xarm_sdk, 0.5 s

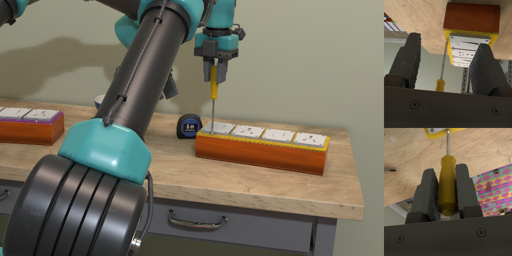R 770 20 214, 0 0 -100, 8 -100 0, 20. L 761 163 147, -4 -53 -85, 100 -2 -4, 57. Camera -400 -595 506, 82 48 -31, 51 -86 3
right.set_servo_cartesian([769.7, 20.0, 213.6, 179.9, 0.0, 4.8])
right.set_gripper_position(185)
left.set_servo_cartesian([760.6, 162.8, 147.2, -177.3, 31.9, 90.2])
left.set_gripper_position(512)

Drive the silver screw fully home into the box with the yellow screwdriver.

right.set_servo_cartesian([770.1, 18.7, 211.0, 179.8, 0.0, 4.1])
right.set_gripper_position(0)
left.set_servo_cartesian([760.7, 162.8, 147.2, -177.3, 31.9, 90.2])
